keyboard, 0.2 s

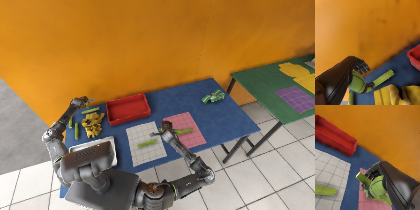R 33 959 614, -2 97 26, -3 -26 97, 20, tips 18 31 124, 21 66 126, 4 65 125, -12 64 122, -28 62 109. L -640 992 900, -5 98 17, 32 17 -93, 36, tips 15 -21 125, 21 -73 126, 4 -73 126, -13 -74 122, -28 -75 109. Base. Camera 1909, -1 74 67, 100 2 0

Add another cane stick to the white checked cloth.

R> x15 L> a6 f14 w10 q1 x1
